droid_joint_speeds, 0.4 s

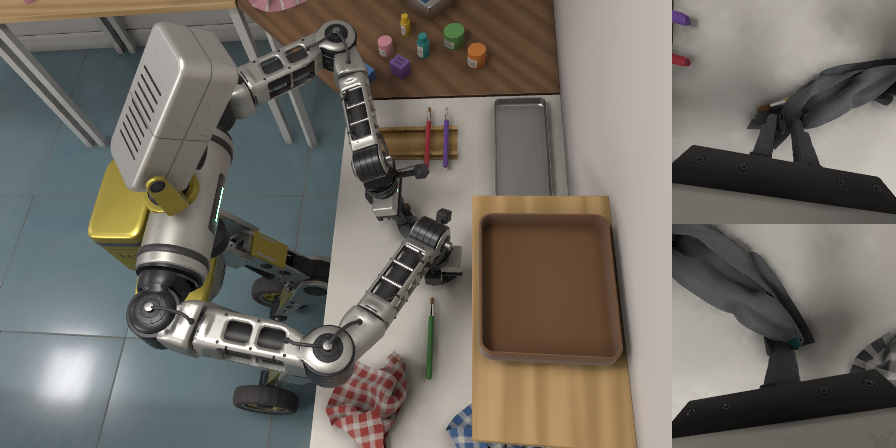R joints 83 12 -95 73 84 -80 -28, 504 -21 15, 4 1 -100, 100 -1 4, 0. L joints 84 40 -96 115 70 -80 78, 421 125 32, 21 0 -98, 0 -100 0, 22. Torso joints 328. Base. Camera 549 -502 1222, -20 44 -88, 98 10 -17

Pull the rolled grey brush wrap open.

[0.00, 0.00, 0.00, 0.00, 0.00, 0.00, 0.00, 0.98, 0.03, -0.01, 0.02, 0.00, 0.06, -0.04, -0.07, 0.80, 0.000, 0.000, 0.000, 0.000]
